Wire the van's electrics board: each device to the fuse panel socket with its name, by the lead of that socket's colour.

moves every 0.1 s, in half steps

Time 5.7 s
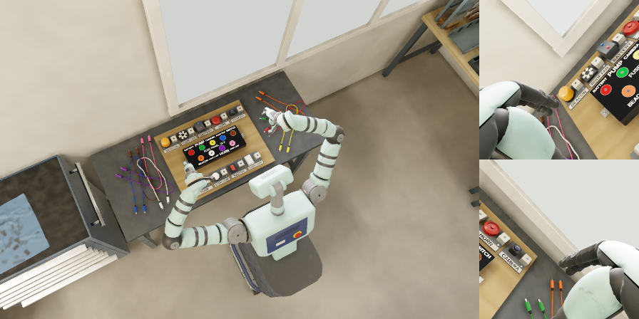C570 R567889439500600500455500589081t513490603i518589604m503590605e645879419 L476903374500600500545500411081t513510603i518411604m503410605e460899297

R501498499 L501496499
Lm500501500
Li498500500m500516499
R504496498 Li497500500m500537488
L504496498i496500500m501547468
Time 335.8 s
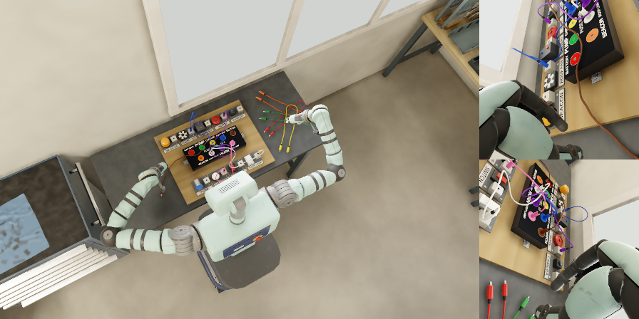C570 R599908447501597526400500503011t513523604i513555605m505536562e647897378 L437934386483598507458499409011t513477605i513444605m506463562e397891299

L502486504506460511500
L500490503503470508500
L501492501500480506500
L501496499500490503500
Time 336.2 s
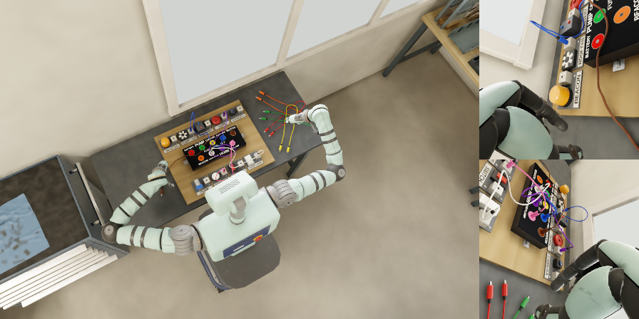C570 R599908448501597526400500503011t513523604i513555605m505536562e647897378 L438932388475597505480500402011t513477605i513444605m506463562e398891304

hold
hold
hold
B500495500
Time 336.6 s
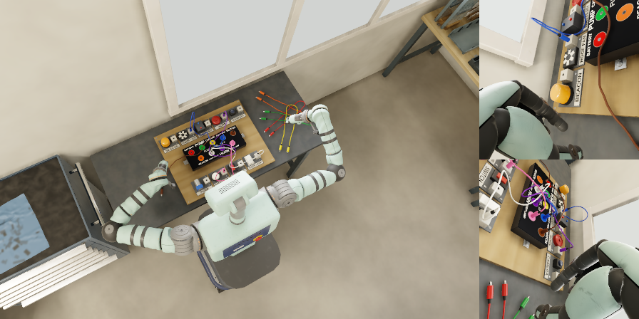C570 R599908447501597526400500503011t513523604i513555605m505536562e647897378 L438932388475597505481500402011t513477605i513444605m506463562e398891304

B500486500
B500476500
B500467500
B500458500
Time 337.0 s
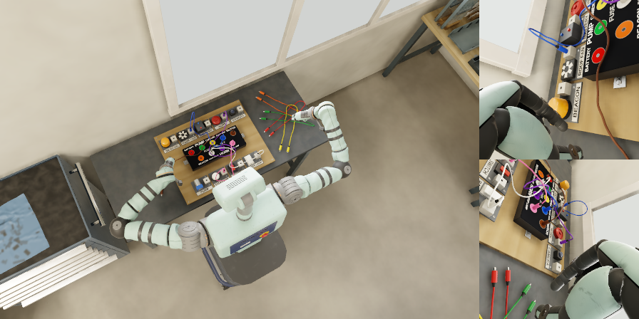C570 R609908453501596526400500503011t513523604i513555605m505536562e656897383 L448932393475597505481500402011t513477605i513444605m506463562e406891309

B500451500
B499445500
B499440500
B500436500
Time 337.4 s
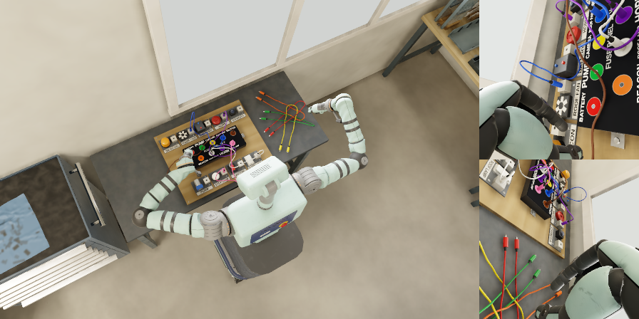C570 R632908465501596526400500503011t513523604i513555605m505536562e677897394 L470932405475597505481500402011t513477605i513444605m506463562e428891320

B500434500
B500433500
B500433500
B500435500
